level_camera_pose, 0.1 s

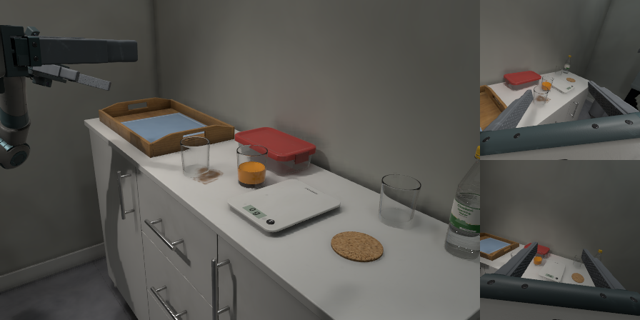R -175 69 533, 64 9 76, 77 -5 -64, 102. L -378 215 1052, 94 15 -31, -24 -36 -90, 128. Camera 466, 0 38 93, 100 -1 0
R456517383564509576577495436102 L405554513594515469476464410128

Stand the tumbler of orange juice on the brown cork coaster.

R459521391562514577579494438102
